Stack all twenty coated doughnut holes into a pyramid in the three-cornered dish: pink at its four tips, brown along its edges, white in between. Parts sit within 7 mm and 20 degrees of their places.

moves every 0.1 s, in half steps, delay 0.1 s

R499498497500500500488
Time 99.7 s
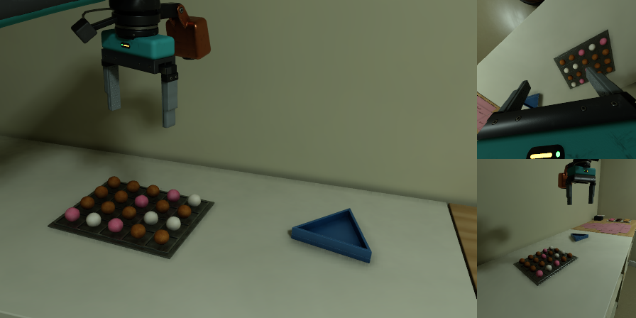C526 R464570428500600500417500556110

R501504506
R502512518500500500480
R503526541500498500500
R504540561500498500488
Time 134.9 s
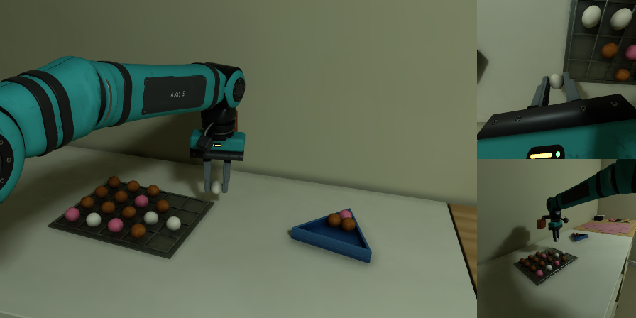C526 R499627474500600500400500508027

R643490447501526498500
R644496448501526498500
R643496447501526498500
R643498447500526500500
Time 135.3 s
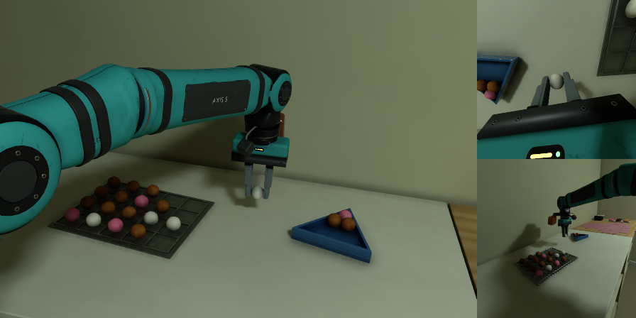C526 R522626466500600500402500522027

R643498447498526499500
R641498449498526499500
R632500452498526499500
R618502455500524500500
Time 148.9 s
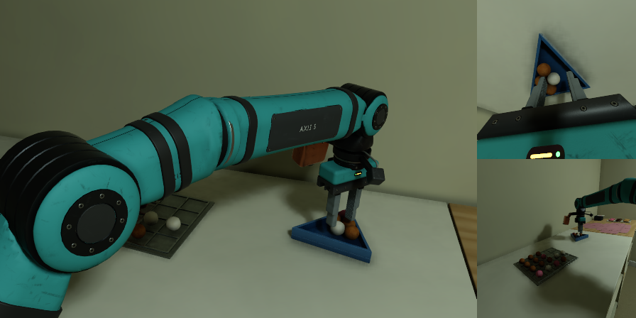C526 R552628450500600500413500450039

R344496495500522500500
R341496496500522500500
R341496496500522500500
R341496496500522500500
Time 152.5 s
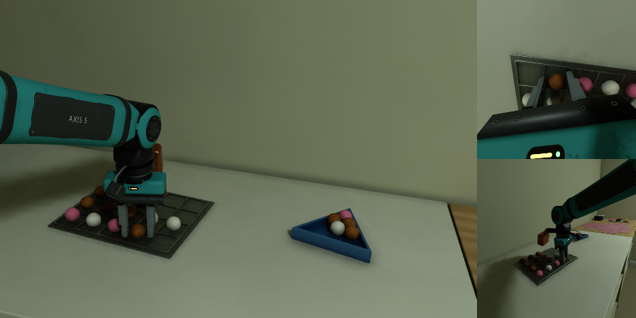C526 R457639447500600500400500497039

hold
R498496499500500500497
R498498499
R498498499500500500497
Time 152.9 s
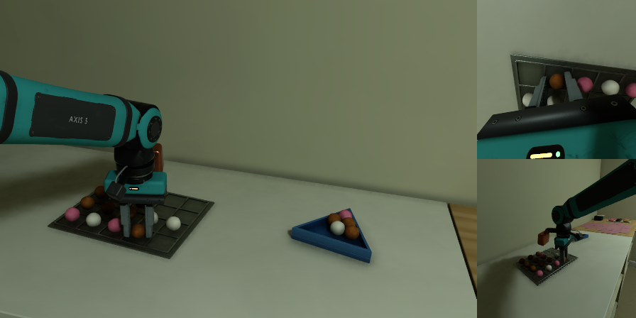C526 R457639447500600500400500497032

hold
hold
R501498498501500498497
hold
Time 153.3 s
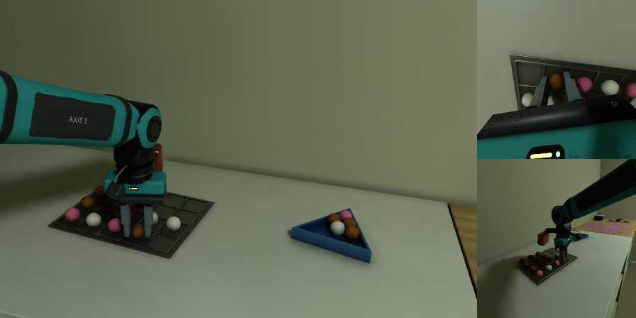C526 R457639447500600500400500497028

hold
R499496497500500500500
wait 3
R504476498
R511456498
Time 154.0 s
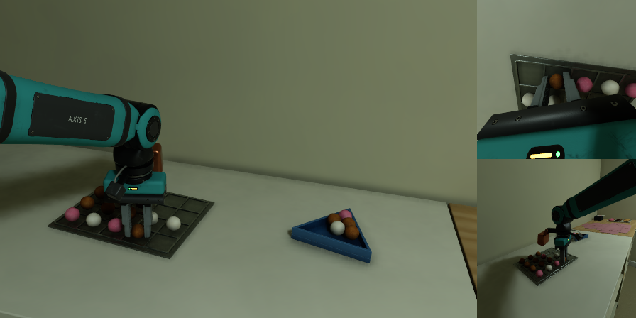C526 R457639447500600500400500497027

R536438498500504500500
R563436497500508500500
R596444498500514500500
R623458497500516500500
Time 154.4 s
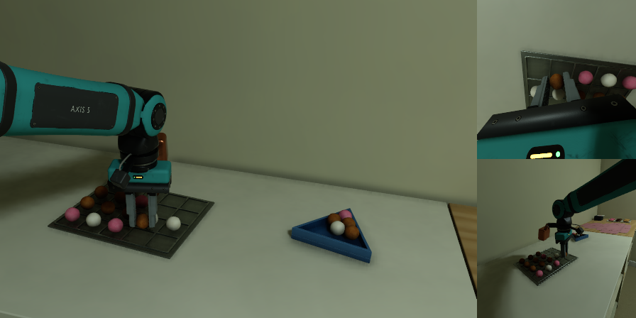C526 R462631447500600500400500499027

R639470495500518500500
R646482495500520500500
R649490495500520500500
R649494495500520500500
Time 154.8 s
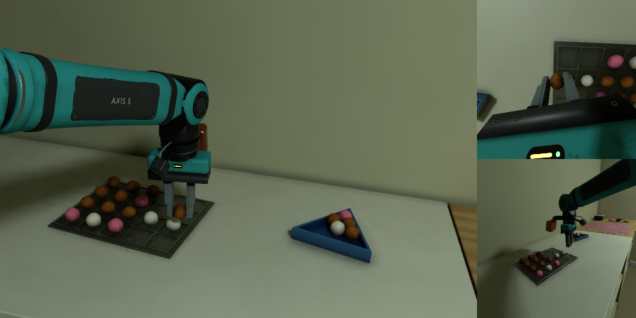C526 R483626447499600500400499509027

R649496495499520497500
R649498495499520497500
R647498494499520497500
R649498495501520498500
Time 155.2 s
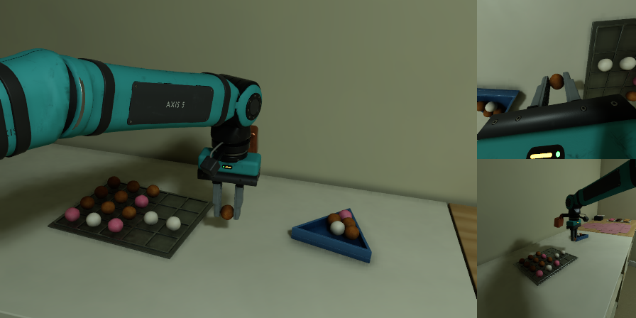C526 R506626447500600500402500520027

R649498495500520500500
R649498495500520500500
R646498495500520500500
R644498494499520497500
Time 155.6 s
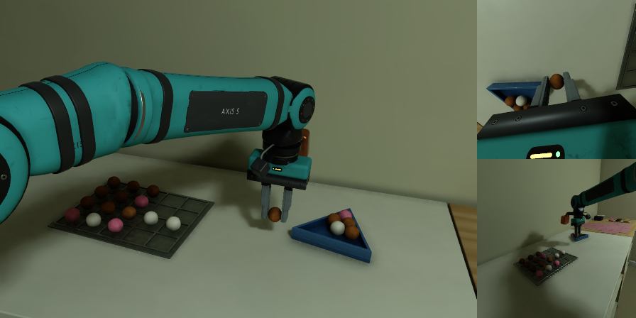C526 R530626447499600500405499531027

R636500496499520497500
R622502496499520497500
R596506498500518500500
R570508497500516500500
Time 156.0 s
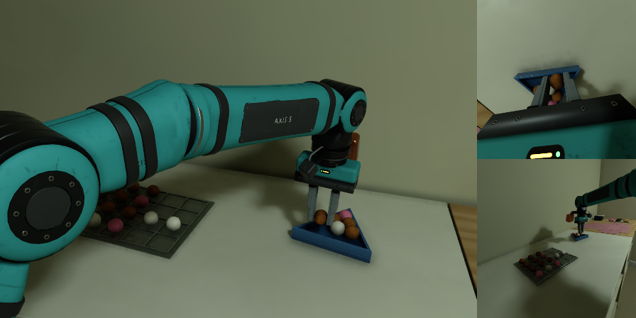C526 R551626446500600500409500541027

R540506498
R520502499
R506500499
hold
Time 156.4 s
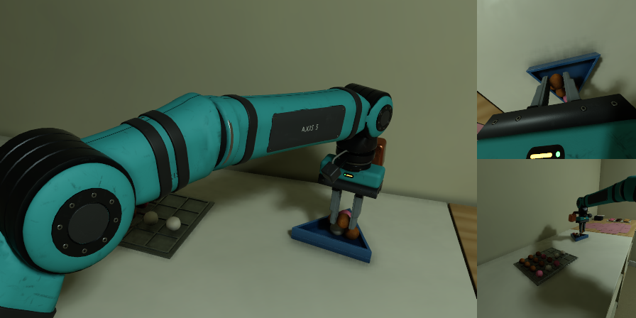C526 R558628446499600500411499546027

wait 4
R494496501
hold
hold
hold
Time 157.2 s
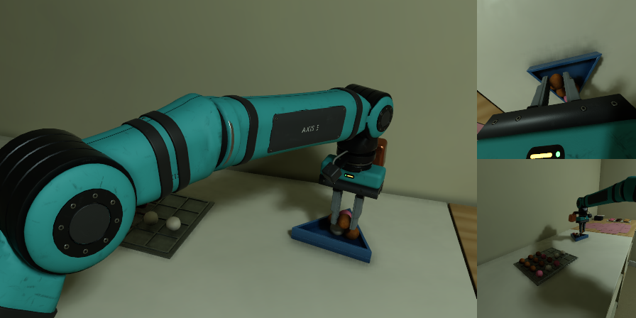C526 R558628446499600500411500546027

hold
R497514501
R497532501
R497544501
R498544499
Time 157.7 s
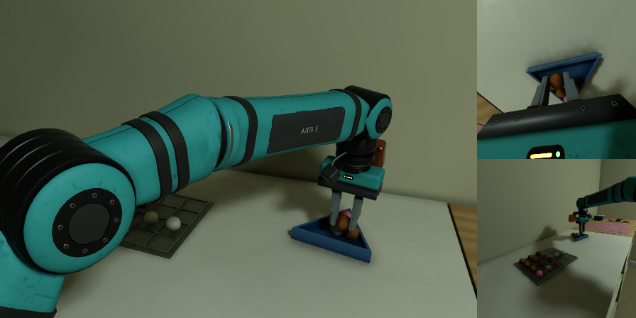C526 R558631446499600500411500546027

R498532499501500498500
R497522498501500498512
hold
hold
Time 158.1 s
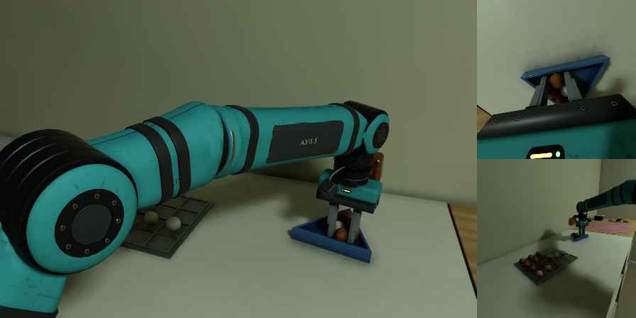C526 R558636446500600500411500546039

hold
R497494501
R497476501
R489458502
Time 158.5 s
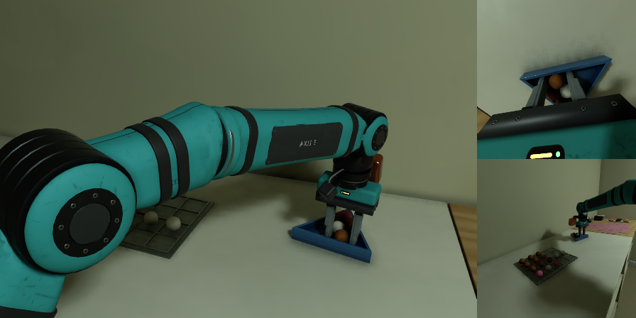C526 R558637446500600500411500546039

R464448510500496500500
R434450518500494500500
R400462529500488500500
R379474536500486500500
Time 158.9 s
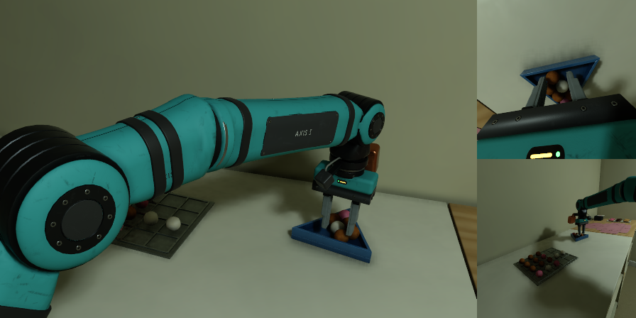C526 R552630448500600500410500544039

R366484537500482500500
R360492538500482500500
R360496538500482500500
R359498540500482500500
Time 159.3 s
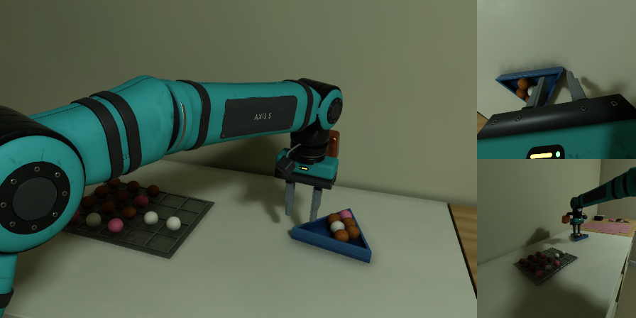C526 R532628454500600500407500536039

R360496538500482500500
R360496538500482500500
R362496539500482500500
R362498539502482501500
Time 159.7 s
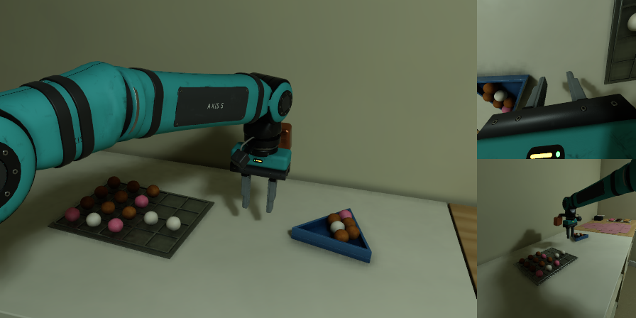C526 R511628460501600500404501527039

R362498539501482503500
R360498538501482503500
R360496538499482502500
R360496538500482500500
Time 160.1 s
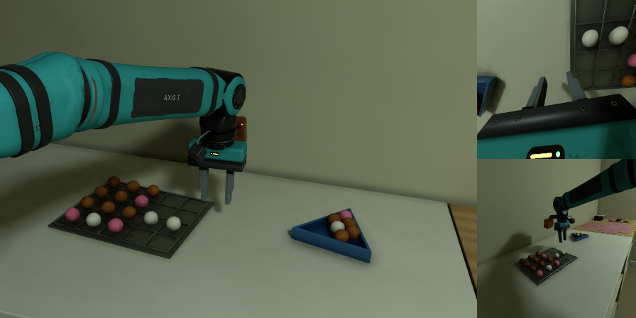C526 R489628466500600500401500517039

R362498539500482500500
R363500537502482501500
R373502534502482501500
R387506532502482501500
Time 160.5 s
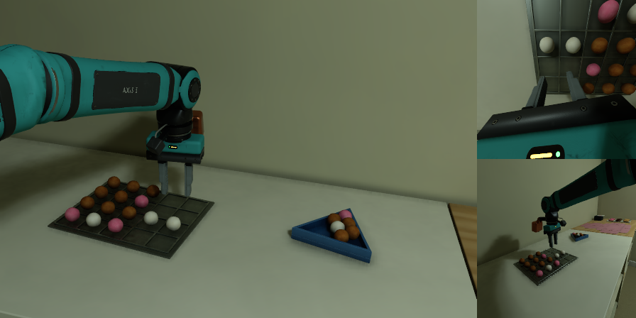C526 R468628472501600500400501507039

R412512522502484501500
R437518518499486502500
R466514508
hold
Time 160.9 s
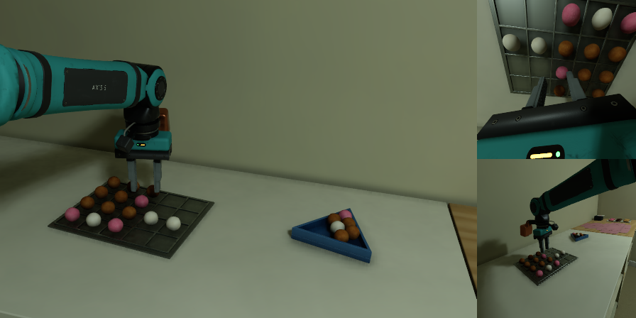C526 R454630476500600500400500499039

R494500498502498501500
hold
R499496497
hold
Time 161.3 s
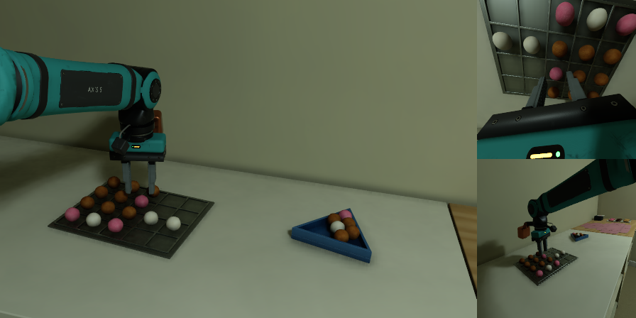C526 R452631476500600500400500497039

hold
hold
R502498497
R505498496
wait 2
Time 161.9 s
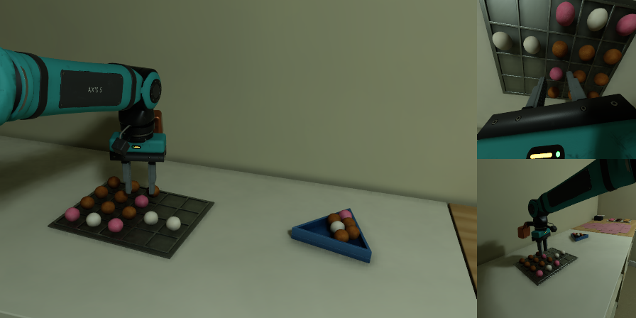C526 R453631476500600500400500497039

hold
hold
R499516497
R499534497
R499544497
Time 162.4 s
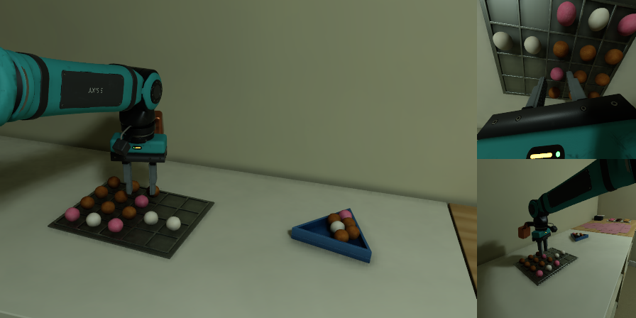C526 R453633476500600500400500497039

R499540497
R499524497
hold
hold
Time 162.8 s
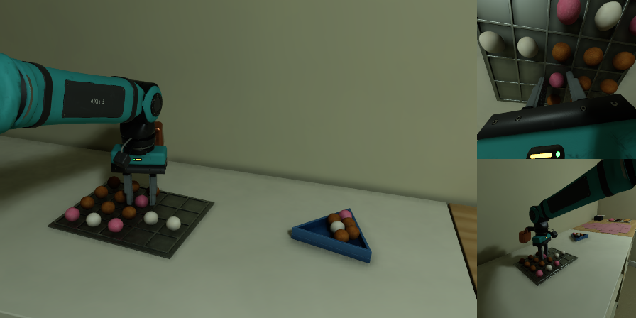C526 R453638476500600500400500497039

R501500498500500500497
R501498498500500500496
hold
R501496498500500500497
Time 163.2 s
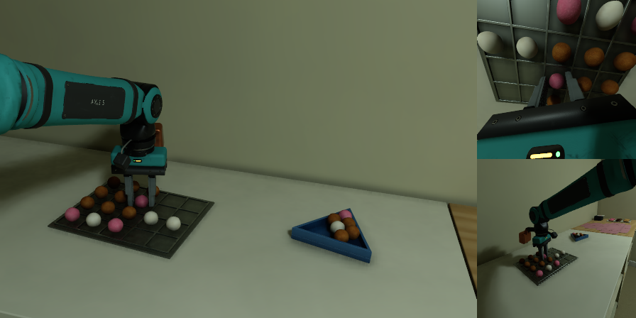C526 R453639476500600500400500497035

hold
R499496497500500500497
R499498497
hold
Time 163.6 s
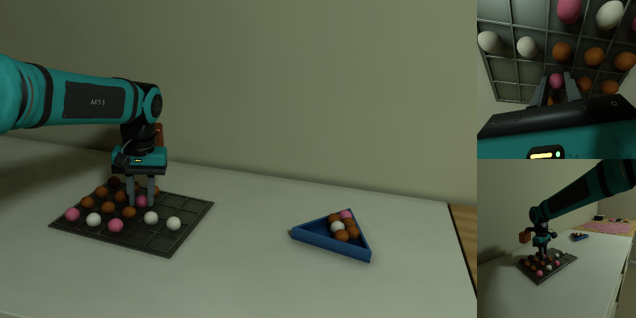C526 R453639476500600500400500497029

hold
R501496498500500500497
R501496498500500500496
hold
hold
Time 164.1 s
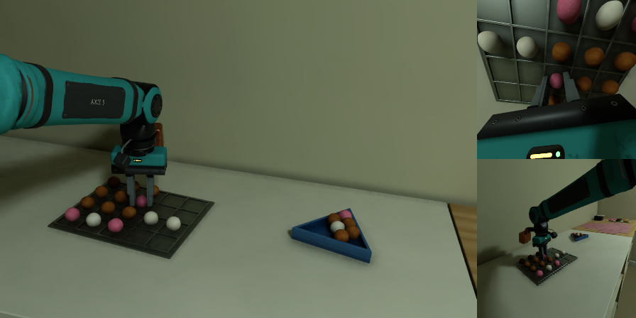C526 R453639476500600500400500497026

hold
R502476497
R512454493
R536436486500496500500
R566432477500492500500
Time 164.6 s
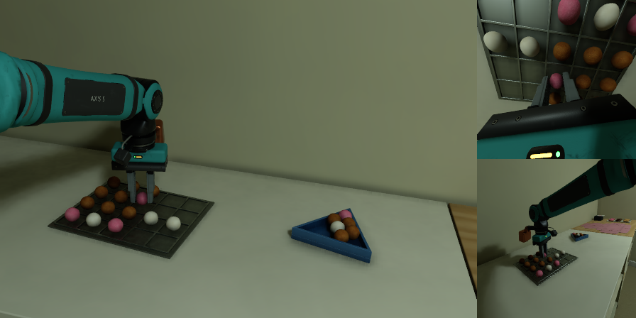C526 R455634475500600500400500497026

R597444467500488500500
R621458461500484500500
R637472455500482500500
R645482454500482500500
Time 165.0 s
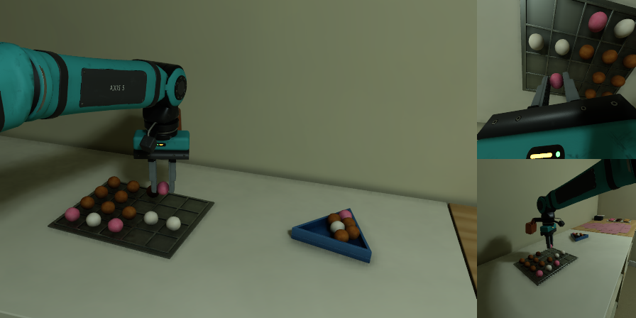C526 R471627471500600500401500489026

R648490453501480498500
R646494452501480498500
R646496452501480498500
R646496452500482500500
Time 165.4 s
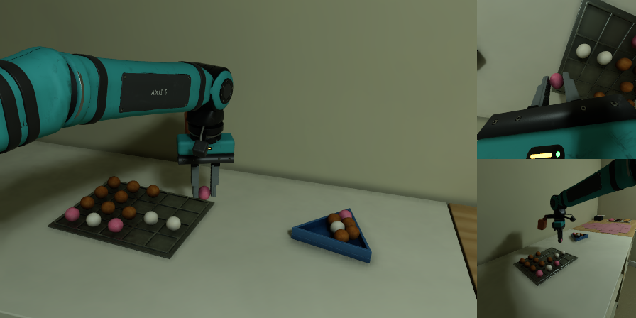C526 R494626464500600500402500479026

R646498452500482500500
R646498452500480500500
R645498454498480499500
R645498454498480499500
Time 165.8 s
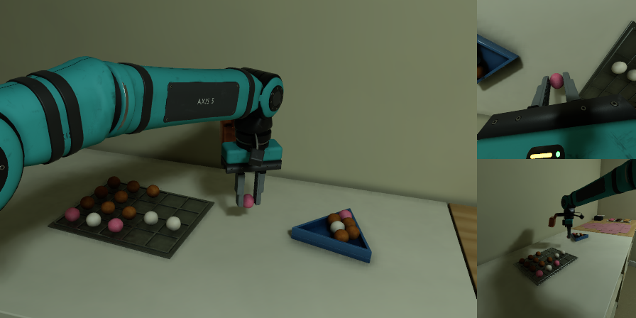C526 R517626457499600500405499469026

R645498454498480499500
R646498452501480498500
R646496452501482498500
R645498454501482498500
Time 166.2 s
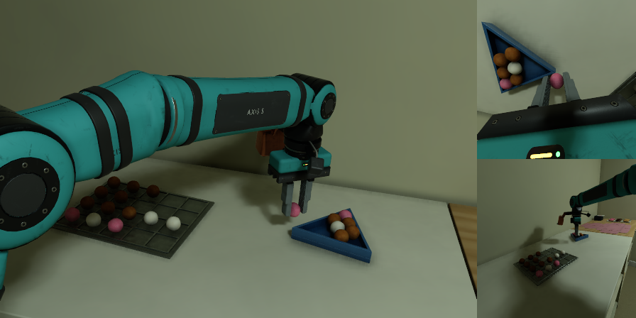C526 R540626450499600500409500459026

R636500457498482499500
R621504461498480499500
R595506468498482499500
R569506477501486498500
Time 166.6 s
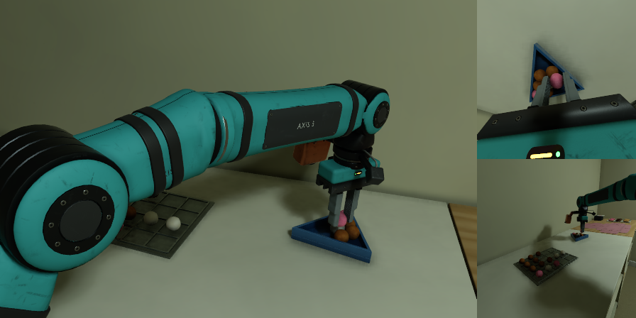C526 R560626444499600500414499450026

R541506487
hold
R504500498500498500500
hold
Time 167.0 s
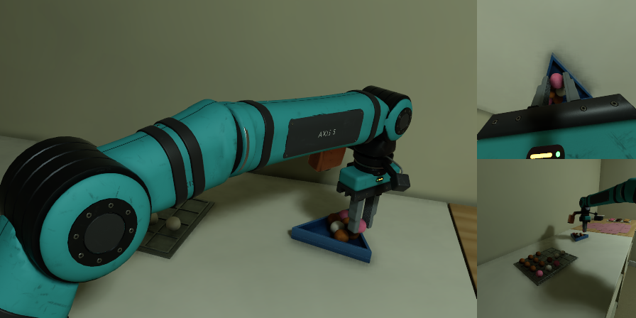C526 R565627443500600500415500447026

hold
hold
R498496499
hold
R497496501
R494496501
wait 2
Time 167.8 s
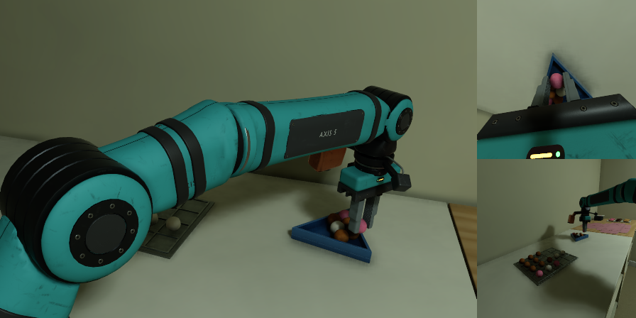C526 R565627443499600500416500446026

hold
hold
R498512499
R498526499
R498536499
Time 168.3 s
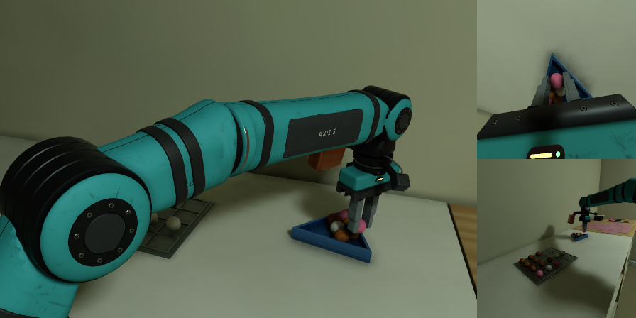C526 R565628443499600500416500446026

R497536501
R496528499
R497518501499500497513
hold
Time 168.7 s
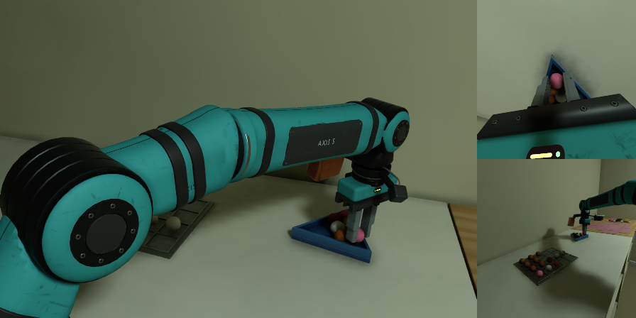C526 R565634443499600500416500446026

R498502499
R497498498500500500500
R497494498
R494476501
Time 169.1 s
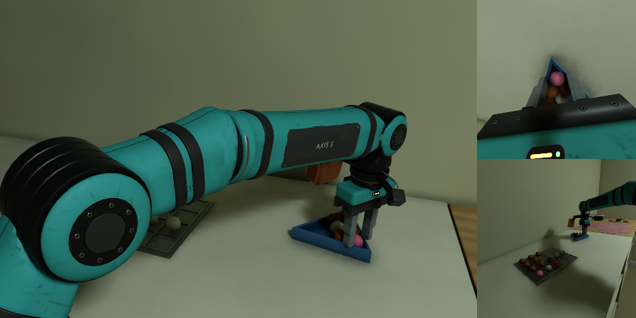C526 R565635443500600500416500446039

R487458505
R459452518500496500500
R425460531500492500500
R392474545500486500500
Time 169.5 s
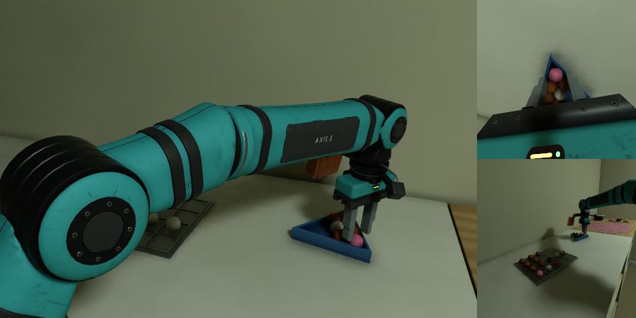C526 R562630444500600500416500446039

R372484553500484500500
R362490556500482500500
R359494561500480500500
R356496562500480500500
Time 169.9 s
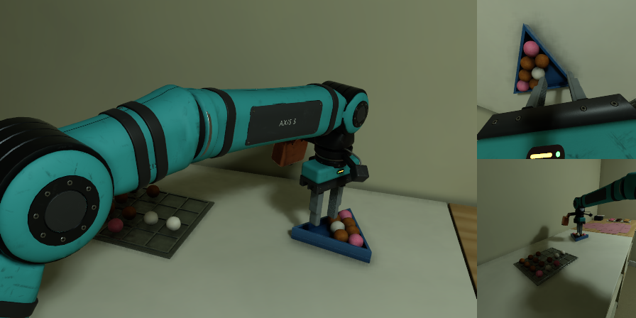C526 R543628452500600500421500439039

R356496562500480500500
R357496560502480501500
R357498560502480501500
R359496559502480501500
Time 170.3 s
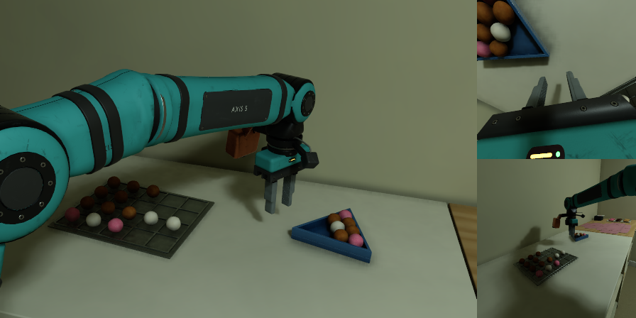C526 R521628462500600500428500430039

R357498560500480500500
R357496560500480500500
R357496560500480500500
R359498559501480503500
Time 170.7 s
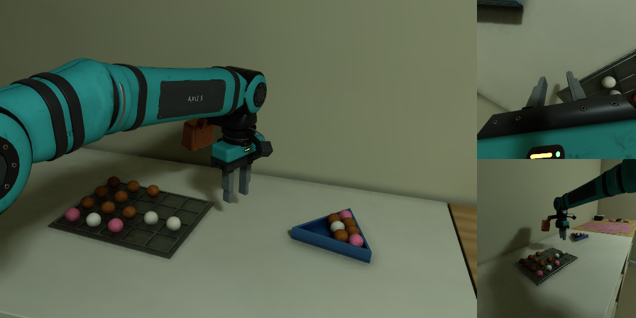C526 R499628471501600500436500423039

R360498560501480503500
R360498560501480503500
R361500558502478501500
R369502554500478500500
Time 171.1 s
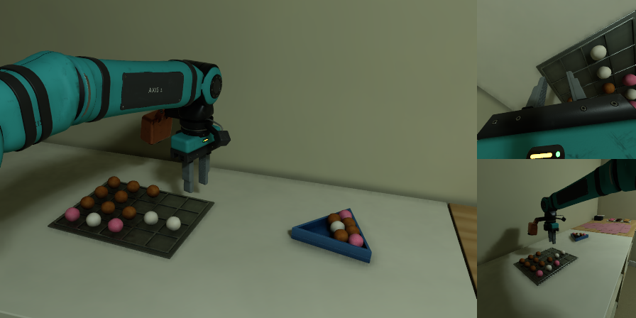C526 R477628480500600500445500416039

R382506548500480500500
R409512537500482500500
R436518527502486501500
R464514514502490501500
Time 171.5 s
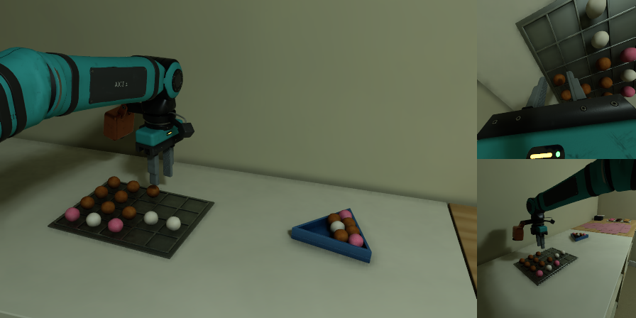C526 R460629488501600500454500411039

hold
hold
hold
hold
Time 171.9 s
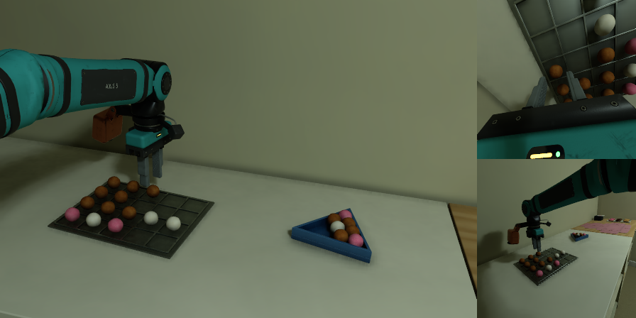C526 R456631489500600500457500410039

hold
hold
R502498497
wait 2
R502516497
R502534497
R502544497
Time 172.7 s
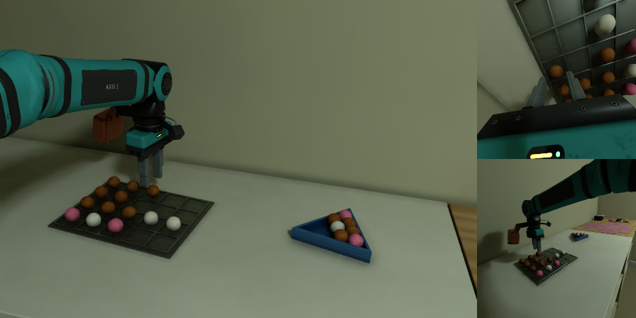C526 R457632489500600500457500410039

R501540498
R501526496
hold
R499502497
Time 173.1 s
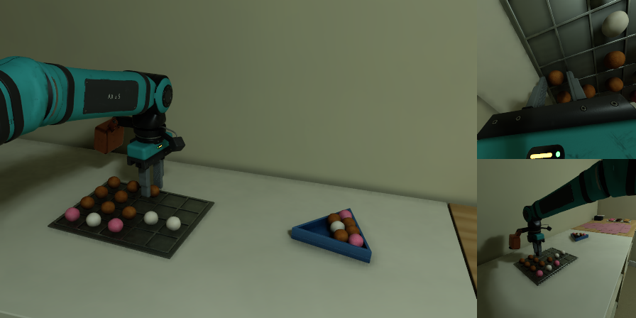C526 R457638489500600500457500410039

R499496497500500500497
R499496497500500500496
hold
R501498498500500500497
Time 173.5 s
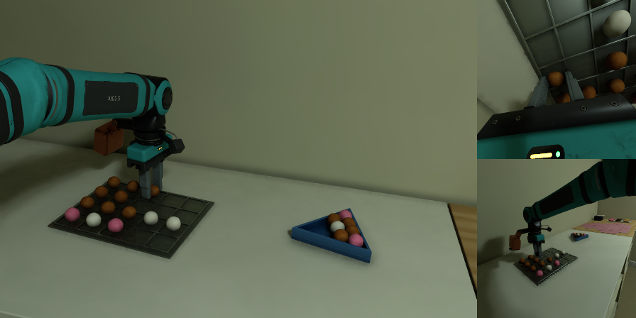C526 R457639489500600500457500410035

hold
R501496498500500500497
hold
hold
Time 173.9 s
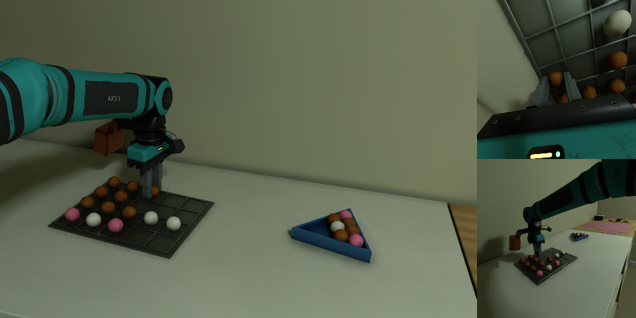C526 R457639489500600500457500410029

hold
R499498497500500500497
R499498497500500500496
hold
hold
